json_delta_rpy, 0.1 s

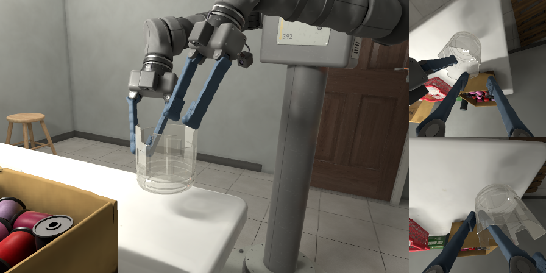R 764 -58 861, 42 20 -88, -44 90 0, 5. L 763 45 950, 45 -13 -88, 29 96 0, 48. Camera 1136 369 1052, -78 -57 -27, -60 80 5

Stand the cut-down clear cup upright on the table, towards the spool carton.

{"right": {"grip": 0.02}, "left": {"position": {"x": 0.2, "y": 0.1, "z": -15.7}}}
